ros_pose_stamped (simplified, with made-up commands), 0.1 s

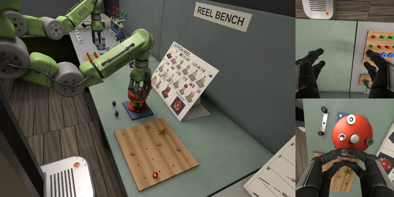R 512 -137 127, 0 1 -100, 98 20 0, 10, tips 17 -13 145, 18 13 145, -18 5 145, -18 -4 145. L 446 401 203, 0 0 -100, -1 100 0, 108, tips 18 62 147, 18 -62 146, -18 -62 147, -18 62 147. Base. Camera 229 -758 588, 38 73 -57, 90 -43 6
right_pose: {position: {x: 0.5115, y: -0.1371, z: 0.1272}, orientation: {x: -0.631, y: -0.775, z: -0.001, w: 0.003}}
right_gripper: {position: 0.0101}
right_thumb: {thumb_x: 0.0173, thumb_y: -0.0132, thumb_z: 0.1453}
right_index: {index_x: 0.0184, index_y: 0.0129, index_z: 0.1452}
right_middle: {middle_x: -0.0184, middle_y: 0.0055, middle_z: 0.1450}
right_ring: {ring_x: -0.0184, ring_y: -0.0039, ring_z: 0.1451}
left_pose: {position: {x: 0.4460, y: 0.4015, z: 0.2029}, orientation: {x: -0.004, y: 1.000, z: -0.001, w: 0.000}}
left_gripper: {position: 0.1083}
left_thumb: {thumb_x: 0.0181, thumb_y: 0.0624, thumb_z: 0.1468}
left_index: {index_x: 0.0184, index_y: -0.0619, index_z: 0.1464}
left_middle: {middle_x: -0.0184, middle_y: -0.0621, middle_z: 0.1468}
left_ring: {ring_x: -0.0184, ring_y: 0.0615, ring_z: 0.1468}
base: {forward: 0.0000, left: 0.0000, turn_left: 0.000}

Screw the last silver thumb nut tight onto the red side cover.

right_pose: {position: {x: 0.5096, y: -0.1399, z: 0.1276}, orientation: {x: -0.697, y: -0.718, z: -0.001, w: 0.000}}
right_gripper: {position: 0.0000}
right_thumb: {thumb_x: 0.0182, thumb_y: 0.0111, thumb_z: 0.1314}
right_index: {index_x: 0.0184, index_y: -0.0216, index_z: 0.1232}
right_middle: {middle_x: -0.0184, middle_y: -0.0286, middle_z: 0.1205}
right_ring: {ring_x: -0.0184, ring_y: 0.0310, ring_z: 0.1203}
left_pose: {position: {x: 0.4461, y: 0.4015, z: 0.2029}, orientation: {x: -0.004, y: 1.000, z: -0.001, w: 0.000}}
left_thumb: {thumb_x: 0.0187, thumb_y: 0.0627, thumb_z: 0.1465}
left_index: {index_x: 0.0184, index_y: -0.0618, index_z: 0.1472}
left_middle: {middle_x: -0.0184, middle_y: -0.0617, middle_z: 0.1471}
left_ring: {ring_x: -0.0184, ring_y: 0.0622, ring_z: 0.1467}
base: {forward: 0.0000, left: -0.0001, turn_left: 0.000}
